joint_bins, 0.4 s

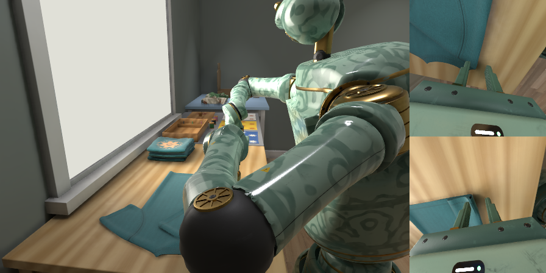R joints 106 58 -108 144 101 -96 27, 363 -214 45, 5 0 -100, -100 1 -5, 34. L joints 88 50 -88 142 107 -111 37, 367 172 46, 5 -1 -100, -100 0 -5, 34. Torso joints 177. Base. Camera 320 683 419, 15 -95 -27, -99 -15 -1

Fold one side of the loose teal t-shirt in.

131 129 130 128 135 128 125 79 130 128 129 128 133 128 128 80 128 128 128 128
